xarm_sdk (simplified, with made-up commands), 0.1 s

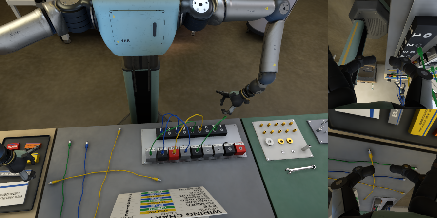R 485 -503 118, -4 17 -99, -97 -26 -1, 28, tips 0 -24 129, 23 102 129, 0 22 131, -23 100 132. L 199 453 110, -6 -53 -84, 100 -8 -2, 24, tips 0 22 129, 23 -102 129, 0 -20 130, -23 -103 129. Base. Camera 820 10 1049, -56 9 -83, 9 99 5
right.set_servo_cartesian([484.5, -502.9, 117.8, -179.5, 9.9, -75.0])
right.set_gripper_position(190)
right.move_thumb(0.0, -24.0, 129.4)
right.move_index(23.0, 102.3, 129.4)
right.move_middle(0.0, 21.8, 130.5)
right.move_ring(-23.0, 99.9, 131.6)
left.set_servo_cartesian([199.0, 452.6, 110.3, -178.5, 32.4, 86.2])
left.set_gripper_position(162)
left.move_thumb(0.0, 21.8, 129.0)
left.move_index(23.0, -102.3, 129.3)
left.move_middle(0.0, -20.0, 130.3)
left.move_ring(-23.0, -102.6, 129.2)
base.move(0.0, 0.0, 0.0)

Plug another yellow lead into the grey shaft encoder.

right.set_servo_cartesian([498.1, -484.5, 94.0, -180.8, 6.6, -78.7])
right.move_thumb(0.0, -24.1, 129.3)
right.move_index(23.0, 102.4, 129.3)
right.move_middle(0.0, 21.9, 130.5)
right.move_ring(-23.0, 103.7, 127.8)
left.set_servo_cartesian([199.0, 452.2, 110.6, -178.5, 32.4, 86.2])
left.move_thumb(0.0, 22.0, 128.4)
left.move_index(23.0, -102.5, 129.1)
left.move_middle(0.0, -19.8, 130.3)
left.move_ring(-23.0, -102.7, 129.4)
base.move(0.1, 0.0, 0.0)
